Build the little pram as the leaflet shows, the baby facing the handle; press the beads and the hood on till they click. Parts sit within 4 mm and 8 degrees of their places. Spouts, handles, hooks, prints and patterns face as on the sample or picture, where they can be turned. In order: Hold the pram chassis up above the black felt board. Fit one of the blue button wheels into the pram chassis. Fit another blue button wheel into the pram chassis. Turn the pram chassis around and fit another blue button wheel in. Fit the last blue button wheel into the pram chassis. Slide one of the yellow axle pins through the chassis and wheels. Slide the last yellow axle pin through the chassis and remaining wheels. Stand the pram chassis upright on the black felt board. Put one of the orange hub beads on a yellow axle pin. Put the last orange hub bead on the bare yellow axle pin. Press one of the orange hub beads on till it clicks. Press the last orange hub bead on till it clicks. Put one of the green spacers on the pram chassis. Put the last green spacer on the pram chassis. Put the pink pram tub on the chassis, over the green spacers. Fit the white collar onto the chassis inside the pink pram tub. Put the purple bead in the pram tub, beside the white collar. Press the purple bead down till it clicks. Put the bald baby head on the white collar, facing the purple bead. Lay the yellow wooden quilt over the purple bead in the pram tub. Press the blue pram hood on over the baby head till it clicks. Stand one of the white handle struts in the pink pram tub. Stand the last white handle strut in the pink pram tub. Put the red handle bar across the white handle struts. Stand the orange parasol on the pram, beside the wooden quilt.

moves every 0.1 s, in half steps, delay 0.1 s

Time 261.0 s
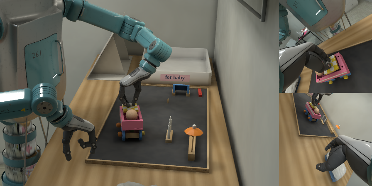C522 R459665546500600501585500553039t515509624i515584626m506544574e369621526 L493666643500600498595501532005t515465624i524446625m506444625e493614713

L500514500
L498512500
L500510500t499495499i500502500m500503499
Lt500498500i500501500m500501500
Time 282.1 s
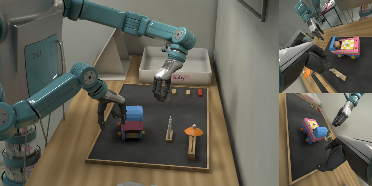C522 R480665597500600500585500553039t515509624i515584626m506544574e403641546 L524658637500600500557500582010t516464622i523439624m506439624e496608709

L530550511500474500500
L518556508500484500500
L508546502
L502530500500498498500
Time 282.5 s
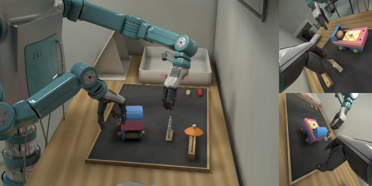C522 R480665597500600500585500553039t515509624i515584626m506544574e403641546 L530667639500600500540500592020t515471624i524436625m506436625e494612710

L500516500
hold
hold
hold
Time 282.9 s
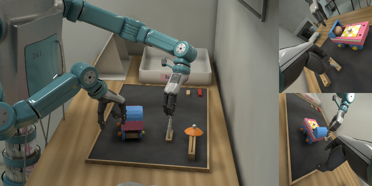C522 R480665597500600500585500553039t515509624i515584626m506544574e403641546 L531672639501600500539500592020t515471624i524436625m506436625e494614710

hold
L500512500500500502500
L500528500
L498540500
L498544500
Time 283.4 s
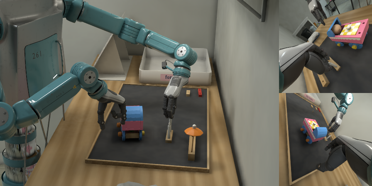C522 R480665597500600500585500553039t515509624i515584626m506544574e403641546 L531677639500600500539500592020t515471624i524436625m506436625e493616708

L500536500
L500526500
hold
L500504500
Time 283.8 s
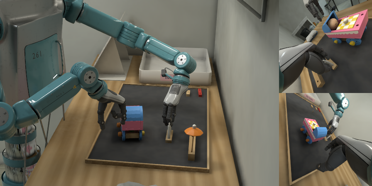C522 R480665597500600500585500553039t515509624i515584626m506544574e403641546 L530683639500600500539500592020t515471624i524436625m506436625e492619706

L500500500500498500500
Lt500495500i500505500m500504500
hold
Li500505500m500505500
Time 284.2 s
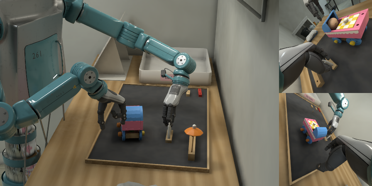C522 R480665597500600500585500553039t515509624i515584626m506544574e403641546 L530683639500600500538500592014t515468624i524439625m506439625e492619706

Lt500496500i500505500m500505500
Li500505500m500505500
Lt500496500i500505500m500505500
Lt500496500i500506500m500505500
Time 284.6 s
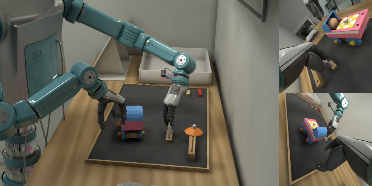C522 R480665597500600500585500553039t515509624i515584626m506544574e403641546 L530683639500600500538500592005t515464624i524445626m506444625e492619706

Lt500501500i500504500m500501500
Lt500496499i499502499m500501499
Lt501493497i499502498m500502498
Lt501494498i499500499m500501499
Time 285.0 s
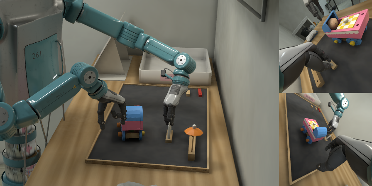C522 R480665597500600500585500553039t515509624i515584626m506544574e403641546 L530683639500600500538500592002t515463624i524447626m506445625e492619706

Li500502499m500503499
Li500503499
Lt500496499
Li499503499
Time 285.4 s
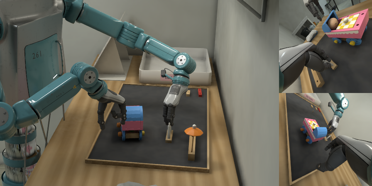C522 R480665597500600500585500553039t515509624i515584626m506544574e403641546 L530683639500600500538500592002t516463624i524447625m506445625e492619706

R500498502t500506500i500496500 L500492500t500495499
R502498506 L502480500
R506496512498502502500 L500460500e508478514
R508492518498504504500t500504500i500495500 L496440502e510470524
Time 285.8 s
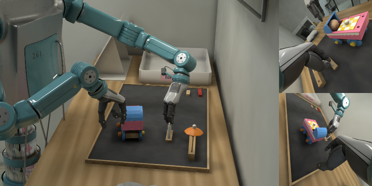C522 R480665598500600500585500552032t515514624i515581626m506544574e404641547 L530678639500600500538500592002t515463624i524447625m507445625e493617708

R510488526498504504500t500503500i500495500 L486426504e509468534
R513488532498506504500t500503500i500495500 L472422508500502502500e505472544
R517486536498508504500t500504500i500494500 L454428515t500494498m500504498e501476554
R519484540498508506500t500504500i500494500 L436440519i499503499e493480564
